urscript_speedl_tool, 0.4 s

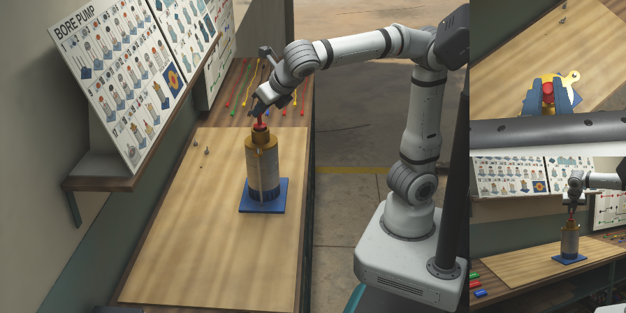R 13 583 1201, -46 77 45, 69 0 72, 14. Base. Camera 871, -4 51 86, 100 9 0

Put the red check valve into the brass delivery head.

speedl(in_tool([-0.014, 0.000, 0.019, 0.00, 0.00, 0.00]), a=5)
rq_move(255)
set_base([0.000, 0.000, 0.000])
